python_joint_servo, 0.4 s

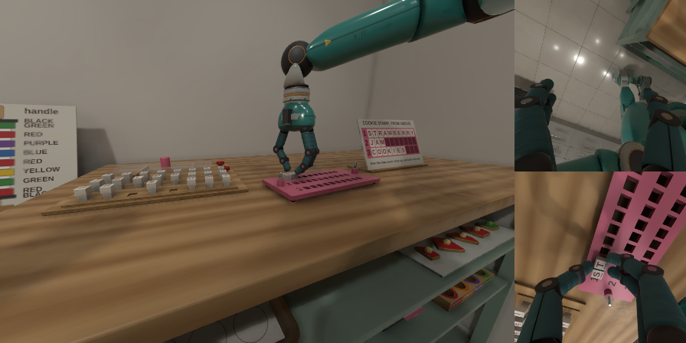R joints 92 112 -75 118 -77 76 26, 388 -429 43, -2 1 -100, -100 -3 2, 19, tips 0 -19 145, 12 17 146, -12 18 146. L joints 44 107 27 124 -48 115 -32, 289 332 258, 0 0 -100, 0 -100 0, 126, tips 0 75 145, 12 -74 147, -12 -74 147. Torso joints 398. Base. Head -46 14. Camera 163 -67 135, 68 -70 -24, -72 -70 0
right.servo_j([1.605, 1.953, -1.316, 2.067, -1.342, 1.329, 0.460])
right.gripper.move(0.019)
right.move_thumb(0.000, -0.019, 0.145)
right.move_index(0.012, 0.017, 0.146)
right.move_middle(-0.012, 0.018, 0.146)
left.servo_j([0.762, 1.867, 0.476, 2.169, -0.845, 2.000, -0.565])
left.gripper.move(0.126)
left.move_thumb(0.000, 0.075, 0.145)
left.move_index(0.012, -0.074, 0.147)
left.move_middle(-0.012, -0.074, 0.147)
torso.move(0.398)
base.move(0.000, 0.000, 0.000)
head.move(-0.800, 0.245)

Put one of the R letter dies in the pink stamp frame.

right.servo_j([1.730, 1.799, -1.276, 2.056, -1.333, 1.456, 0.656])
right.gripper.move(0.024)
right.move_thumb(0.000, -0.021, 0.145)
right.move_index(0.012, 0.019, 0.146)
right.move_middle(-0.012, 0.019, 0.146)
